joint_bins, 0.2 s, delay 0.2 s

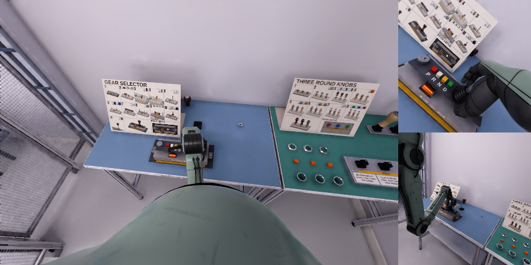R joints -11 -1 130 0 -90 2, 516 106 940, 2 2 -100, 99 17 3, 65, tips 20 14 148, 31 97 150, 8 97 150, -14 49 77. Torso joints 677. Base. Camera 102 8 1647, 58 6 -81, 11 -99 0

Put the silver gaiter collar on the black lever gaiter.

133 130 131 131 123 124 142 128 128 128 128 128 128 128 128 128 128 128 128 128 128 128 128
